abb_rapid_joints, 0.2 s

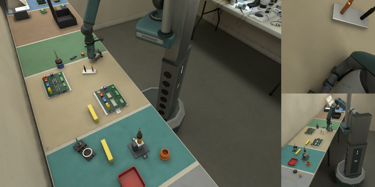R joints -42 56 101 23 -47, 398 282 0, -2 -60 -80, 2 80 -60, 9, tips 18 14 126, 20 37 111, 5 40 64. Torso joints 756. Base. Camera -426 1075 849, 33 -57 -75, -86 -51 1
MoveAbsJ [-41.6,56.1,101.1,22.8,-46.8], vmax, fine, tool0;
g_MoveTo 9.3;
Set_thumb [17.8,14.3,125.5];
Set_index [19.7,37.0,110.8];
Set_middle [5.2,40.2,63.9];
Set_torso [756.2];
Set_base [0.0,0.0,0.0];

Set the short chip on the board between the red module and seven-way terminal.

MoveAbsJ [-39.9,56.8,99.8,23.5,-33.5], vmax, fine, tool0;
g_MoveTo 8.2;
Set_thumb [16.8,16.3,125.5];
Set_index [19.8,37.5,112.2];
Set_middle [5.2,40.2,63.8];
